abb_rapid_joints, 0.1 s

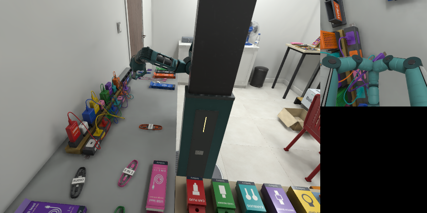R joints -106 10 103 -56 -80 -134, 118 424 163, 40 17 -90, -59 -71 -39, 1, tips 0 -10 137, 5 3 135, -9 5 137. Torso joints 822. Base. Camera -902 167 580, 85 8 -53, 11 -99 1
MoveAbsJ [-105.8,9.9,102.8,-55.7,-79.7,-133.6], vmax, fine, tool0;
g_MoveTo 0.6;
Set_thumb [0.0,-9.6,136.7];
Set_index [5.3,3.0,134.7];
Set_middle [-8.7,5.0,137.1];
Set_torso [821.5];
Set_base [0.0,0.0,0.0];

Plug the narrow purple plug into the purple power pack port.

MoveAbsJ [-107.3,13.1,96.8,-61.7,-72.5,-121.7], vmax, fine, tool0;
g_MoveTo 0.0;
Set_thumb [0.0,0.2,129.5];
Set_index [-4.7,-3.0,126.7];
Set_middle [3.6,-1.9,126.8];
